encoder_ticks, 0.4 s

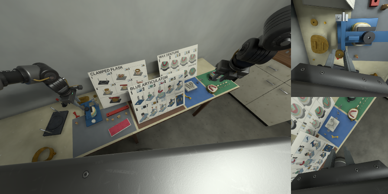R joints 131 62 -125 128 -79 -5 -4, 464 -434 342, 32 -14 -94, -40 -91 0, 26. L joints 94 48 -126 84 -57 6 -136, 528 450 115, 0 0 -100, -99 -12 0, 26. Torso joints 887. Base. Camera 122 -7 721, 56 -5 -83, -9 -100 0
3538,2749,626,3504,1154,1995,2001,26,3119,2596,609,3009,1399,2112,504,26,887,0,0,2048

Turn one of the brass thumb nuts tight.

3537,2749,626,3504,1154,1995,2001,26,3127,2592,591,3011,1411,2118,396,20,887,0,0,2048
